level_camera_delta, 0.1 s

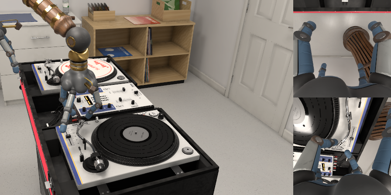R -202 610 1028, 0 100 0, -98 0 20, 38, tips 0 -32 178, 145 0 158, 0 25 178, -145 0 158. L -562 493 1162, 0 100 0, 94 0 -34, 195, tips 0 110 179, 110 0 179, 0 -110 179, -110 0 179. Camera 690, 3 46 89, 100 -8 0

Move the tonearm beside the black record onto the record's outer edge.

R497506506501500500499t500503501i502500499m500502501r498500499 L500500500500500500500
